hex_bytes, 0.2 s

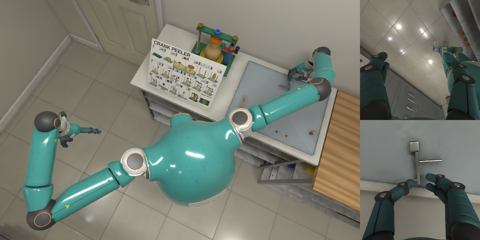R 690 1058 599, -1 100 1, -97 -1 22, 23, tips 0 -21 145, 12 20 147, -12 20 147. L -433 855 189, 0 100 0, 94 0 35, 126, tips 0 75 145, 12 -74 147, -12 -74 147. Base. Camera 1131, 0 95 30, 100 0 0

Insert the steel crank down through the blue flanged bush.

7C37C490081C7FA801D01800800800800800800800800800800800800800800800000800800800800800800800800800800800800
